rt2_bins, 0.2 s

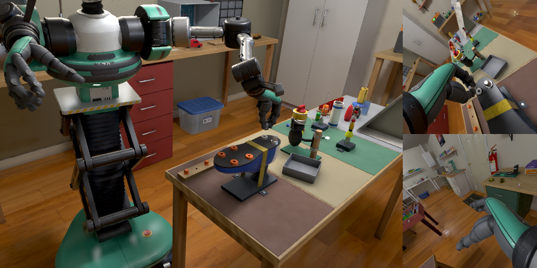R 527 -187 409, 63 56 -54, 70 -72 6, 96, tips 15 -12 123, 21 106 124, 4 106 125, -13 107 122, -28 104 102. L 490 395 194, -5 5 -100, 13 -99 -6, 6, tips 14 -36 124, 23 -54 125, 6 -59 126, -10 -43 56, -22 -42 51. Base. Camera 1136 -254 614, -75 47 -46, 51 86 5

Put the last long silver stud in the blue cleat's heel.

0 128 128 128 128 128 128 0 128 128 128 128 128 128 128 128 128 128 128 128 128 128 128 129 127 125 128 128 128 255 128 128 128 128 128 128 128 128 128 128 128 128 128 128 128 128 128 128
